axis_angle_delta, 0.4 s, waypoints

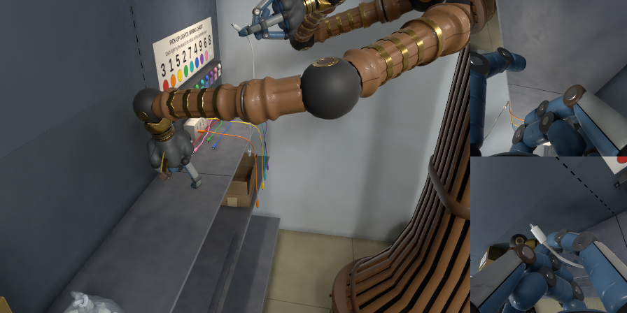R 636 163 1471, 86 39 -33, -35 -1 -94, 0, tips 0 27 137, 10 -1 178, 0 -24 93, -10 -1 178. L 794 376 1104, 0 -40 -92, 53 78 -34, 0, tips 0 -27 137, 54 0 179, 0 20 89, -55 0 179. Base. Camera 399 1190 1641, 24 -84 -48, -97 -24 -5

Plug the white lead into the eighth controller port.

right position: 0.6 -5.9 -6.7; rotation: -0.47 0.88 -0.12 6.7; thumb: 0.0 0.6 -1.2; index: -1.5 0.1 -0.9; middle: 0.0 0.1 1.2; ring: 1.5 -0.1 -0.9
left position: 0.0 0.0 0.0; thumb: 0.0 -0.4 -0.7; index: 0.0 0.0 0.0; middle: 0.0 0.0 0.4; ring: 0.0 0.0 0.0
base: 0.0 0.0 0.0
